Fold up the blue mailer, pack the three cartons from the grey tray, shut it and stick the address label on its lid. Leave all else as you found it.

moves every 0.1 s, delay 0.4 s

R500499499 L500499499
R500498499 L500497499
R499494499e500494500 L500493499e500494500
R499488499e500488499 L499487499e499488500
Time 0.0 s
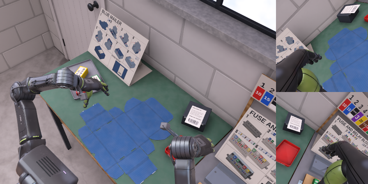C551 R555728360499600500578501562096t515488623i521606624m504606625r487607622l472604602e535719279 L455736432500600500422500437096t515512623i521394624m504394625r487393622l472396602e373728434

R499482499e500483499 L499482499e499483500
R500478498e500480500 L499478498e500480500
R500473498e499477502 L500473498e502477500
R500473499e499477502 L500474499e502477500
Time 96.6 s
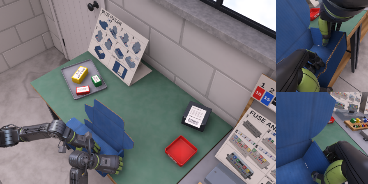C551 R474785376505595530600497495025t523524624i522571626m504559622r488563622l473565609e443778296 L444789384503597474403497478053t516490624i521422625m504421624r488428620l472424609e349771401

R502498500500498499500t492493500i499501500m500509502
R502498499500497498500t493491500i499502500m500508501r500506500l500506500
R503498499t494493499i499503499m500506500r500505500l500505500
R503498498500498498500t496493499i500505500m500506500r500506500
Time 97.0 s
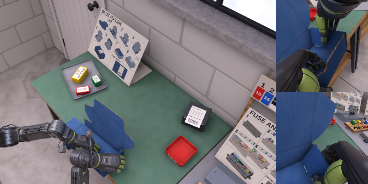C551 R475783377505595531600496495041t519518624i522578626m504570624r488573622l473576609e444777298 L444789384503596474402497478053t516490624i521422625m504421624r488428620l472424609e349771401

R502498499500498498500t497494499i500506500m500506500r500506500l499505500
R502498499500497498500t498495500i500505500m500506500r500505500l500502500
R502498499500497498500t499494500i500506500m500507500r500506500l500504500
R502497499500498498500
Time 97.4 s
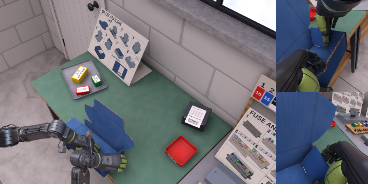C551 R476783377506595531600494499057t513508624i521580625m504580625r488581622l473583609e445777297 L444789384503596474402497478053t516490624i521422625m504421624r488428620l472424609e349771401

R502498500500498498500t500495500i500505500m500505500r500506500l500504499
R503498500500498498500t500497500l500505498
R502497499500498499500t500496500i500505500m500505500r500505500l499507497
R502497500500498499500t500498500
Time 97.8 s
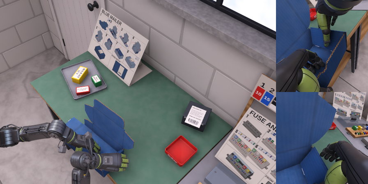C551 R477782377508595531600491502072t513501624i521588626m504588625r488588622l473588609e446777295 L444789384503596474402497478053t516490624i521422625m504421624r488428620l472424609e349771401

R502497500500497498500t500497500i500506500m500506500r500505500l500504498
R502497500500497498500l500501500
R502497500501498498500t500497500i500505500m500506500r500506500l501502499
R502497500501498498500t499498500i500503500l500502499
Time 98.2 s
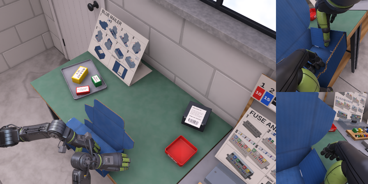C551 R478781377509594532599489505083t514495624i521593626m504593625r488594622l472595607e447776294 L444789384503596474402497478053t516490624i521422625m504421624r488428620l472424609e349771401

R502497500500498498500t499497500i500505500m500505500r500505500l500505498
R502497500500498498500
R502497500500497498500m500503499r500503500
R501498500500497498500i500501500m500502500
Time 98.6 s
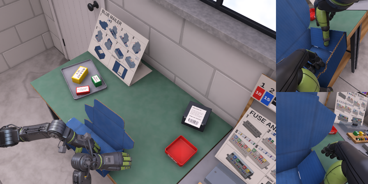C551 R479780377511594532599486508094t515490623i521599626m504599626r488599622l473597606e448776293 L444789384503596474402497478053t516490624i521422625m504421624r488428620l472424609e349771401

R501498500500498499500t498502500
R503500502503496504500t498503500
R505501504507493510500
R507503505508492513500t498504501e506499490
